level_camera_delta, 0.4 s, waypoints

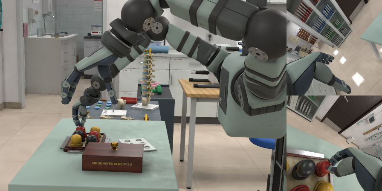R -234 417 1544, 1 100 1, -77 0 64, 7, tips 13 29 104, 20 49 105, 6 50 106, -8 34 55. L -105 173 843, 0 100 0, 100 0 -4, 81, tips 13 10 103, 18 -89 104, 3 -89 105, -11 -90 102. Base. Camera 482, 1 19 98, 100 -3 0

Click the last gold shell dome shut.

R548479498499500499494t499501500i500500500m499498499r500500500 L501500500500500500500 B500500500
